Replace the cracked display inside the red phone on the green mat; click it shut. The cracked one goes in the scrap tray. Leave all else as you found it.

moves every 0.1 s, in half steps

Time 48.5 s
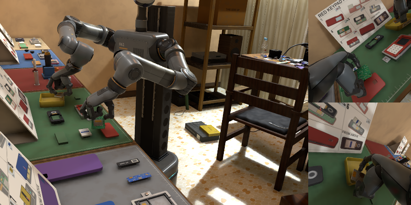C520 R404602534499600500408499539016t517524608i526568609m506544567r487541560e399538606 L456602474497599511596500527021t517480607i526429609m506456566r487458559e536581538

R454500521500532500500e494490506
R454502521500532500500
R456506521500530500500
R473512513502520499500
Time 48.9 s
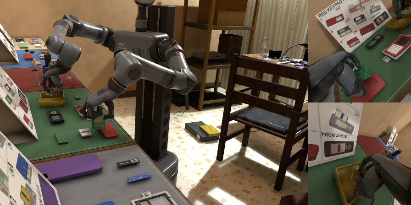C520 R394603538499600500420499560016t517524608i526568609m506544567r487541560e396538607 L456602474497599511596500527021t517480607i526429609m506456566r487458559e536581538

R491516505
hold
R502502499501500502500
R501500502
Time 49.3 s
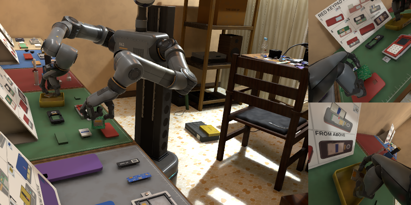C520 R393605539499600501422498562016t517524608i526568609m506544567r487541560e396539607 L456602474497599511596500527021t517480607i526429609m506456566r487458559e536581538

hold
hold
hold
R499512503
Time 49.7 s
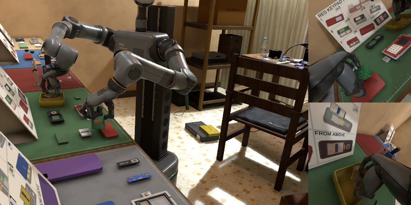C520 R393605539498600501422498562016t517524608i526568609m506544567r487541560e396539607 L456602474497599511596500527021t517480607i526429609m506456566r487458559e536581538

R499526503
R499532503
R499532503
R501524502
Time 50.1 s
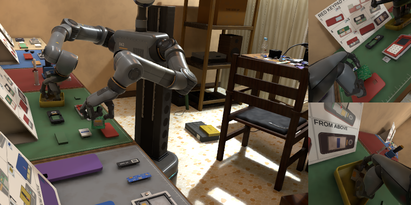C520 R392612540498600501422498563016t517524608i526568609m506544567r487541560e396542606 L456602474497599511596500527021t517480607i526429609m506456566r487458559e536581538

R501516502
R500506500
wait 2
Rt500501500i500498500
Rt500500501i500499500
Rt500499500i500501500
Rt500498500i500502500
Rt500497500i500503500
hold
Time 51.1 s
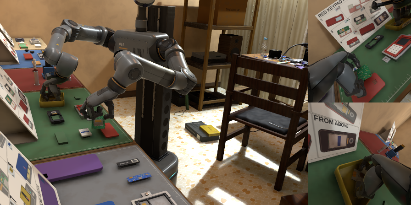C520 R392613540498600501422498563018t517522607i526570609m506544567r487541560e396543606 L456602474497599511596500527021t517480607i526429609m506456566r487458559e536581538

Ri500502500
Rt500498500
hold
hold
Rt500499501
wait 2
R500496500t500498501i500501500
R500488500
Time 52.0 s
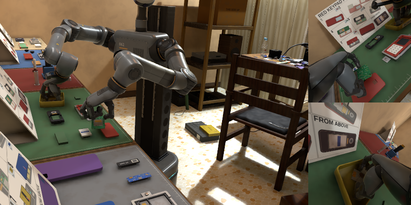C520 R392613540498600501422498562022t517519608i526572609m506544567r487541560e396543606 L456602474497599511596500527021t517480607i526429609m506456566r487458559e536581538

R500478500i500501500m500500502r500500501
R499470503t500500499m500500504r500499504
R489454506500496500500m500500505r500499505
R478442509500488500500t500501500m500500505r500499504
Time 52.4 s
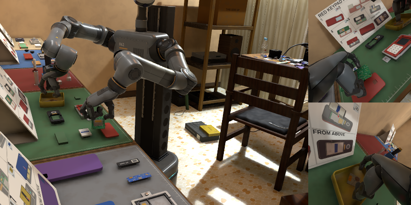C520 R391604540498600501420498560023t517519607i526573609m506544572r487540564e395539608 L456602474497599511596500527021t517480607i526429609m506456566r487458559e536581538

R458460520500478500500r500500503
R440488530500470500500m500500502
R430502536500466500500
R429504534500464500500
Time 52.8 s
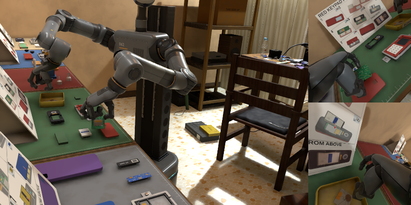C520 R378601547498600500409498541022t517520608i526573609m506544574r487540566e385532618 L456602474497599511596500527021t517480607i526429609m506456566r487458559e536581538

R432502529500464500500
R432500524500466500500
R430500517500466500500
R431500508500466500500
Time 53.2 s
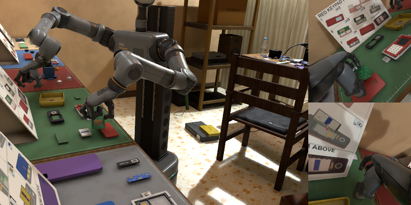C520 R363602551498600500401498515022t517520608i526573609m506544574r487540566e376530631 L456602474497599511596500527021t517480607i526429609m506456566r487458559e536581538

R432500497500466500500
R429500489500466500500
R429500481500466500500
R427498477500466500500
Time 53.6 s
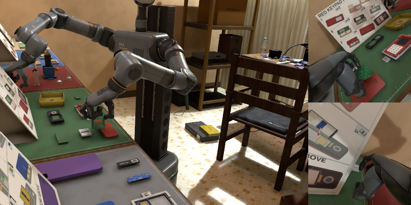C520 R347602548499600500401499489022t517520608i526573609m506544574r487540566e372531637 L456602474497599511596500527021t517480607i526429609m506456566r487458559e536581538

R427500477498466501500
R430506479498470501500
R453524484498478501500
R476540491498486501500
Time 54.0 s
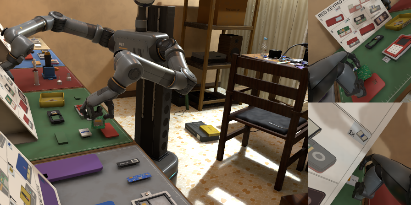C520 R335605544499600500405499469022t517520608i526573609m506544575r487540566e369536639 L456602474497599511596500527021t517480607i526429609m506456566r487458559e536581538

R492536496
R499524498500498500500
R502510499
hold
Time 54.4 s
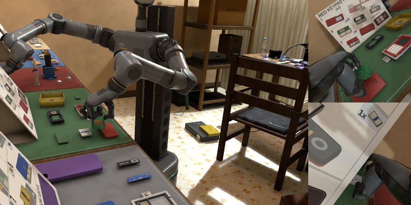C520 R334610544498600500405499467022t517520608i526573609m506544574r487540566e369539638 L456602474497599511596500527021t517480607i526429609m506456566r487458559e536581538

hold
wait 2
R503512501
R505524503
R503526501
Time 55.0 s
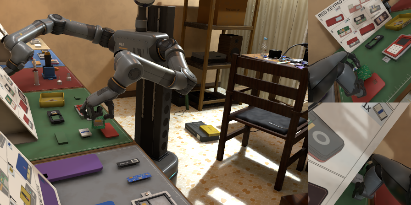C520 R335612544499600500405499468022t517520608i526573609m506544575r487540566e369540638 L456602474497599511596500527021t517480607i526429609m506456566r487458559e536581538

R500518500
R500508500
hold
hold
Rt501502500i500498500
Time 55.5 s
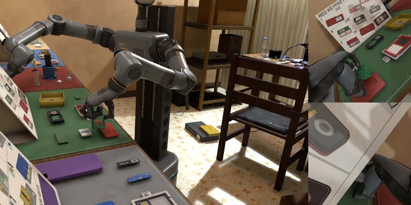C520 R335614544499600500405499468022t517520607i526573609m506544575r487540566e369540638 L456602474497599511596500527021t517480607i526429609m506456566r487458559e536581538

Rt500504500i499495500
hold
Rt500504500i500495500
Ri499495500
Rt500499500i500499500
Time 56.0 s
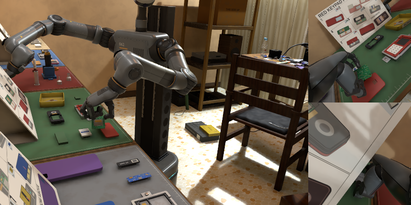C520 R335614544499600500405498468016t517523607i526567609m506544574r487540566e369540638 L456602474497599511596500527021t517480607i526429609m506456566r487458559e536581538

Rt501501500i500498499m500500498r500500498
Rm500500497r500500497
Rt501503500i500497499m500500497
Rm500500497r500500497
hold
Rt500502499i500496499m500500497r500500497
hold
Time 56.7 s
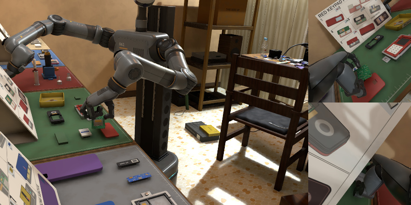C520 R335614544499600500405499468016t517524607i526568609m506544569r487540561e369540638 L456602474497599511596500527021t517480607i526429609m506456566r487458559e536581538

hold
R498498501m500500498r500501499
R498490501
R500480500
R503468501
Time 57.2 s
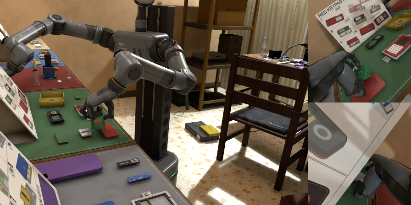C520 R335612544499600500405499468016t517524608i526568609m506544567r487541560e369540638 L456602474497599511596500527021t517480607i526429609m506456566r487458559e536581538

R508448506
R519436513
R547454529e500460534
R574486547
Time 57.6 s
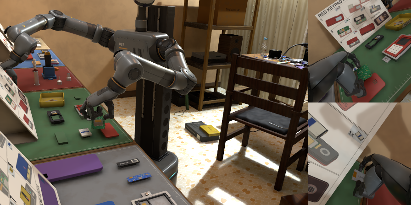C520 R340601547498600499405498468016t517524608i526568609m506544567r487541560e369533643 L456602474497599511596500527021t517480607i526429609m506456566r487458559e536581538

R588500551
R592504544499502498500
R596504523
R599502501502502499500
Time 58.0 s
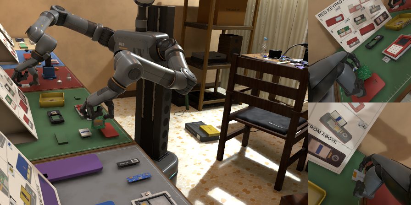C520 R360602556499600498405498468016t517524608i526568609m506544567r487541560e369528649 L456602474497599511596500527021t517480607i526429609m506456566r487458559e536581538

R599502476
R596500458e531490433
R591500451
R591500451
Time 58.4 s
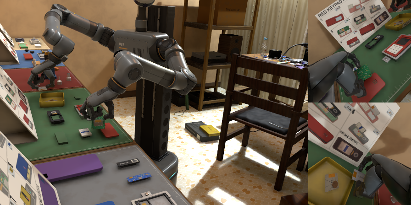C520 R381602549498600499405498469016t517524608i526568609m506544567r487541560e375526636 L456602474497599511596500527021t517480607i526429609m506456566r487458559e536581538

R591498451500502500500
R589498450
R591500449
R593500451
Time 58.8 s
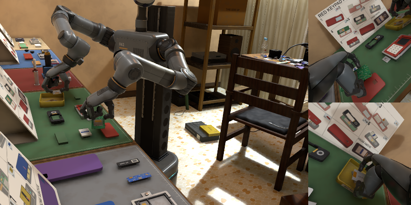C520 R401602538498600500405498470016t517524608i526568609m506544567r487541560e385528621 L456602474497599511596500527021t517480607i526429609m506456566r487458559e536581538

R591500451
R589498450
R591498449
R590502452497502499500
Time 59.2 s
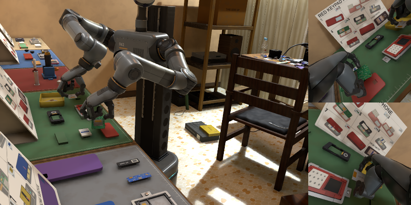C520 R421601527499600500405499470016t517524608i526568609m506544567r487541560e400531608 L456602474497599511596500527021t517480607i526429609m506456566r487458559e536581538

R570516463
R546528474
R521528487
R505520496
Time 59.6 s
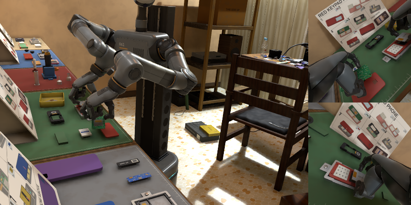C520 R432606520499600499404499471016t517524608i526568609m506544567r487541560e410536601 L457602474497599511596500528021t517480607i526429609m506456566r487458559e536581538

R498510501
hold
hold
R500500500
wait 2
R502504499
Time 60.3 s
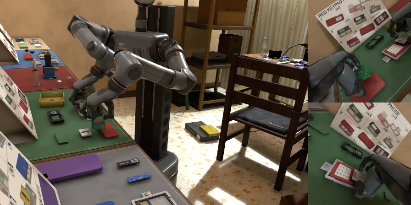C520 R432608520499600499404499471016t517524608i526568609m506544567r487541560e410537601 L456602474497599511596500527021t517480607i526429609m506456566r487458559e536581538

R502508499500498500500
R502514499
R500514500
R500510500
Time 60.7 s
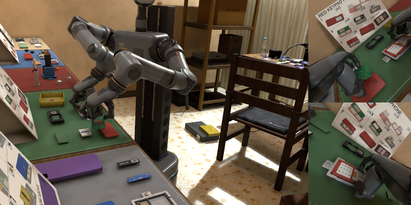C520 R432610520499600499405499470016t517524608i526568609m506544567r487541560e410538600 L456602474497599511596500527021t517480607i526429609m506456566r487458559e536581538

hold
hold
Rt500501500i500498499
Rt500500499i500499500
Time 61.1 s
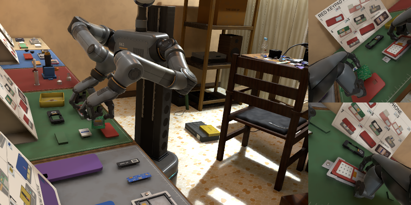C520 R432611520499600499405499470016t517524607i526568609m506544567r487541560e410538600 L456602474497599511596500527021t517480607i526429609m506456566r487458559e536581538

Rt500499500i500501500
Rt500498500i500502500
Rt500497500i500503500
Rt500496500i500504500
hold
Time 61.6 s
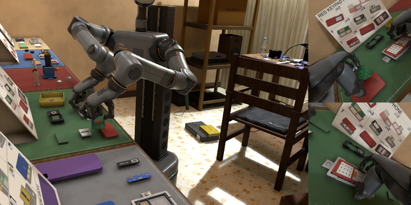C520 R432611520499600499405499470021t517520607i526571609m506544567r487541560e410538600 L456602474497599511596500527021t517480607i526429609m506456566r487458559e536581538

Rt500499500i500503500
hold
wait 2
R500492500
R500486500
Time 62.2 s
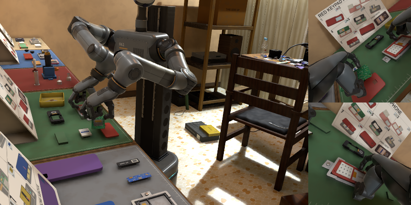C520 R432610520499600499405499470023t517520607i526573609m506544567r487541560e410538600 L456602474497599511596500527021t517480607i526429609m506456566r487458559e536581538

R501478502m500500503r500499502
R499472504m500500505r500499504
R490464516497498497500m500500506r500499505
R481462533492496494500m500500505r500500504 L496500508
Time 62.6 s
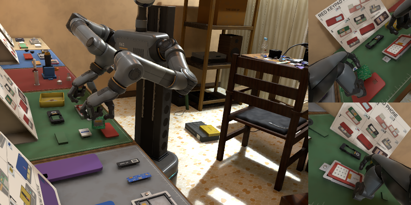C520 R431603522500600497405499469023t517520607i526573609m506544572r487540564e408534602 L457602474497599512596500528021t517480607i526429609m506456566r487458559e536581538

R468474557487492492500r500500503 L479498538500496500500
R458492577484490489500 L461496574500488500500
R453502589481488487500m500500501e403468589 L452496591498486501500
R453504589480488485500 L450498592499486503500
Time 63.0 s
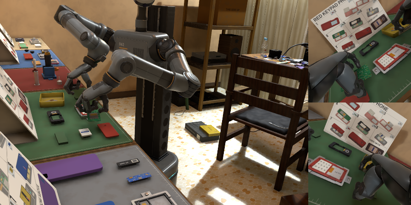C520 R422601538509598483408502461023t517520607i526573609m506544575r487540566e389527618 L448601489496599510594500535021t517480607i526429609m506456566r487458559e540586540

R455504588480488485500 L452498591501486502500
R458506583483488487500 L452498591503486501500
R469504565489492491500 L452498591503486501500
R479504540494496494500 L455500586500486500500
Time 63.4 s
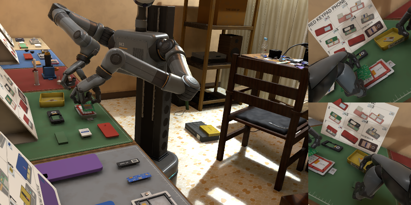C520 R414602554519594473411505454023t517520607i526573609m506544575r487540566e373525639 L438601509494599510589501546021t517480607i526429609m506456566r487458559e541590542

R491502518497498497500 L464512571500488500500
L474524550501492502500
L486526528
L495518510
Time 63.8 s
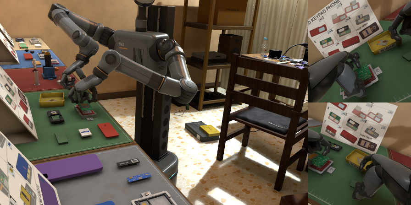C520 R414602555520594472412505454023t517520607i526573609m506544575r487540566e372526643 L433605518493599510586502550021t517480607i526428609m506456566r487458559e539594543

L501510502502500499500
hold
L499500498
hold
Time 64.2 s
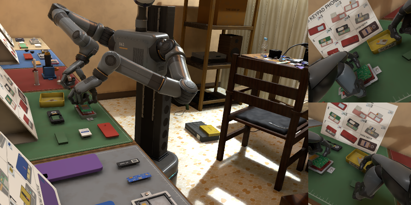C520 R414602555520594472412505454023t517520607i526573609m506544575r487540566e372526643 L433606518493599510586501550021t517480607i526428609m506456566r487458559e539594544

L500500500
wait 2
L502506499500496500500
L502514499500492500500
L502518499
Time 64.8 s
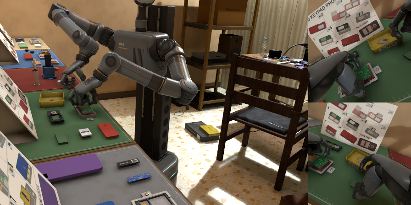C520 R414602555520594472412505454023t517520607i526573609m506544575r487540566e372526643 L433608518493599510585501553021t517480607i526428609m506456566r487458559e539595544

L500516500
L500510500
hold
hold
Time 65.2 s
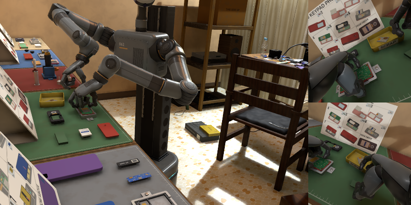C520 R414602555520594472412505454023t517520607i526573609m506544575r487540566e372526643 L433610518492599510585501553021t517479607i526428609m506456566r487458559e540596545

Li500505499
Lt501498500i500502499m500500502r500501501
Lt501502500i500498499m500500506r500501505
Lt501504501i501496500m500501508r500501506
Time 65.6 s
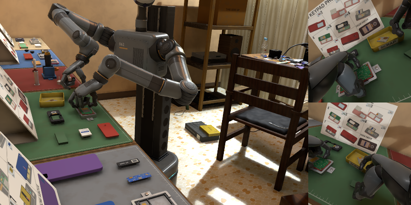C520 R414602555520594472412505454023t517520607i526573609m506544575r487540566e372526643 L433610518493599510585501553021t517479607i526428609m506456568r487459561e540596545

Lt501505500i501495500m500500506r500500506
Lt500504501r500500503
Lt500502500
Lm500500501
hold
Lt500499500
hold
Lt500501500i500499500
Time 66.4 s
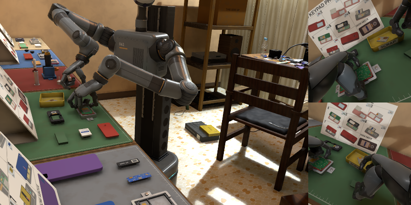C520 R414602555520594472411505454023t517520607i526573609m506544575r487540566e372526643 L433610518492599510585501553028t517484608i527423609m506456575r487459566e540596545

L500494500
L500486500
L500478500
L499472498
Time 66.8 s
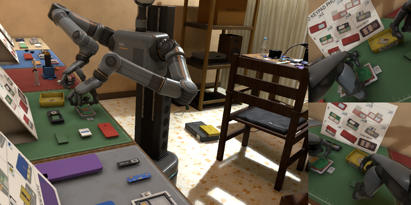C520 R414602555520594472411505454023t517520607i526573609m506544575r487540566e372526643 L433607518492599510585501553029t517485608i527422609m506456575r487459566e539595544

L491464486497498499500
L481462473497496497500e472472480
L465476457495496497500
L454492442492494496500
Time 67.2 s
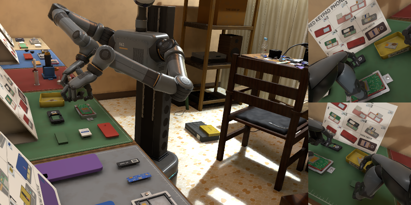C520 R414602555520594472411505454023t517520607i526573609m506544575r487540566e372526643 L428601511494600507583501556030t517485608i527422609m506456575r487459566e533590541

L447500435492492494500
L447500433492492494500
L449502435491492497500
L452506438491494497500
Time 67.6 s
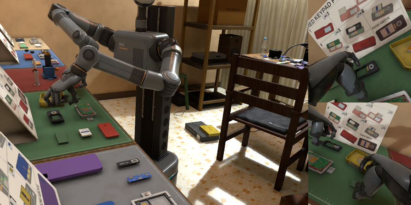C520 R414602555520594472411505454023t517520607i526573609m506544575r487540566e372526643 L417601497498600502580500560030t517485608i527422609m506456575r487459566e519585538

L467520456493496498500
L484534478496498499500
L496532493496498501500
L500520500
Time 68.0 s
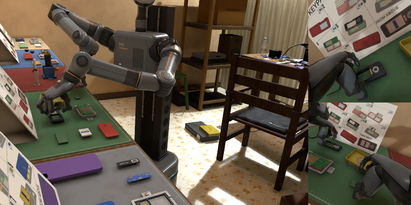C520 R414602555520594472411505454023t517520607i526573609m506544575r487540566e372526643 L413606492499600500579501561030t517485608i527422609m506456575r487459566e513585539

L500510500
hold
hold
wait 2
L500510500500498500500
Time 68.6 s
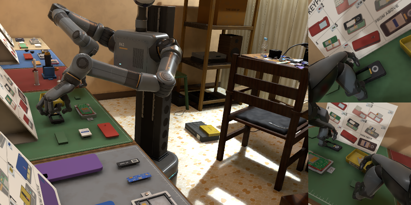C520 R414602555520594472412505454023t517520607i526573609m506544575r487540566e372526643 L413608492499600499579502562030t517485608i527422609m506456575r487459566e514586539

L498520501500496500500
L499524503
L500520500
hold
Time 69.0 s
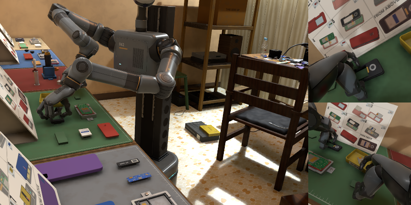C520 R414602555520594472412505454023t517520607i526573609m506544575r487540566e372526643 L413612492499600499578501563030t517485608i527422609m506456575r487459566e514588540

hold
hold
Li500505500
hold
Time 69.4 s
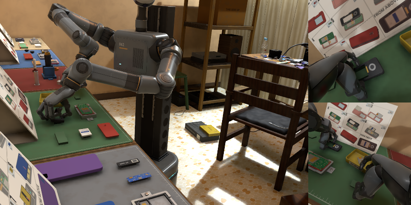C520 R414602555520594472412505454023t517520607i526573609m506544575r487540566e372526643 L413612492499600499578501563028t517485608i527425609m506456575r487459566e514588540

Li500505500
Lt500499500i500501500
Lt500496499i500502499m500500498r500500499
Lt500494500i500503499m500500497r500500497
